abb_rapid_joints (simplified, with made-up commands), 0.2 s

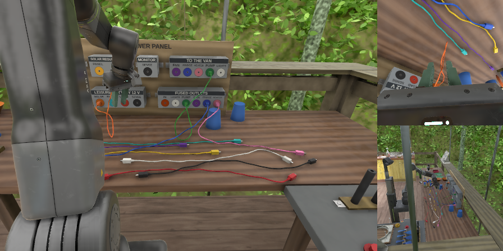R joints -7 23 86 17 54 -47, 566 52 182, 27 27 -92, -71 70 0, 24. Torso joints 380. Base. Camera -136 -151 443, 89 -7 -46, -7 -100 2
MoveAbsJ [-6.8,23.5,86.2,17.2,53.6,-46.7], v10, fine, tool0;
g_MoveTo 24.5;
Set_torso [380.4];
Set_base [0.0,0.0,0.0];

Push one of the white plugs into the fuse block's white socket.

MoveAbsJ [-3.4,22.6,91.7,24.2,52.4,-64.2], v300, fine, tool0;
Set_base [0.1,0.0,0.0];
